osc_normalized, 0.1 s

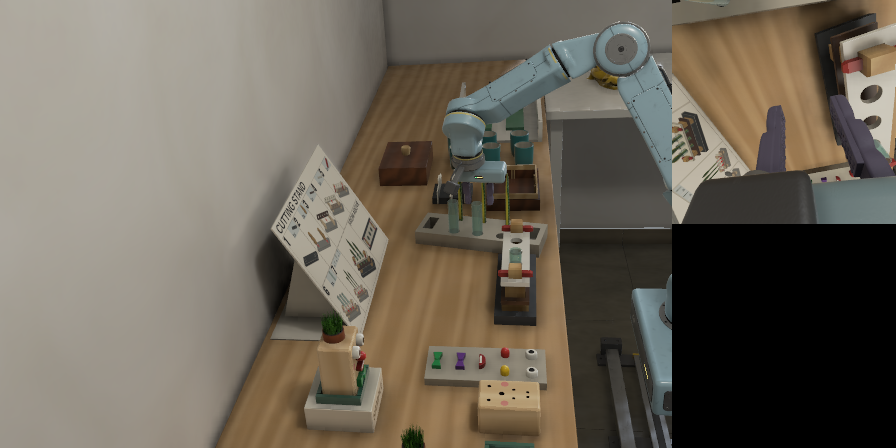R 524 -158 179, -2 -14 -99, -99 14 0, 37. Camera 439 1421 959, 22 -86 -46, -98 -19 -11

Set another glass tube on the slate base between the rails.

[0.070, -0.127, -0.013, 0.005, 0.003, -0.024, -0.01]
